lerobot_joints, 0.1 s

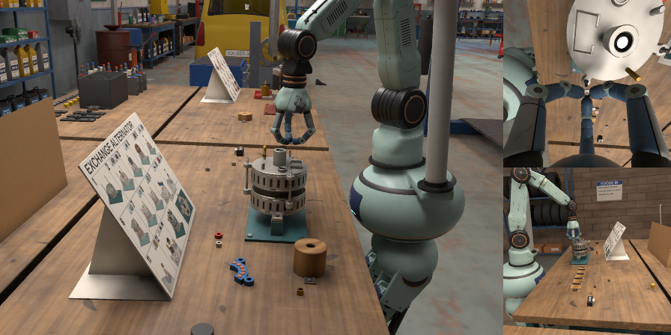R joints -34 2 122 -4 51 57, 306 198 187, 1 0 -100, 93 -36 1, 10, tips 0 -13 132, 11 6 132, -11 6 132. Torso joints 309. Base. Camera 358 1418 536, 4 -95 -32, -100 -5 3
{"j1.pos": -33.6, "j2.pos": 1.8, "j3.pos": 122.4, "j4.pos": -4.2, "j5.pos": 50.7, "j6.pos": 56.9, "grip.pos": 7, "thumb_x.pos": 0.0, "thumb_y.pos": -13.4, "thumb_z.pos": 132.2, "index_x.pos": 11.2, "index_y.pos": 6.1, "index_z.pos": 132.5, "middle_x.pos": -11.3, "middle_y.pos": 6.0, "middle_z.pos": 132.4, "t1.pos": 308.7, "forward.pos": 0.0, "left.pos": 0.0, "turn_left.pos": 0.0}

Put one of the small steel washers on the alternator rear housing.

{"j1.pos": -33.6, "j2.pos": 2.9, "j3.pos": 123.4, "j4.pos": -4.3, "j5.pos": 48.6, "j6.pos": 57.1, "grip.pos": 0, "thumb_x.pos": 0.0, "thumb_y.pos": -10.1, "thumb_z.pos": 130.3, "index_x.pos": 6.2, "index_y.pos": 3.7, "index_z.pos": 129.1, "middle_x.pos": -6.3, "middle_y.pos": 3.5, "middle_z.pos": 129.1, "t1.pos": 308.7, "forward.pos": 0.0, "left.pos": 0.0, "turn_left.pos": 0.0}
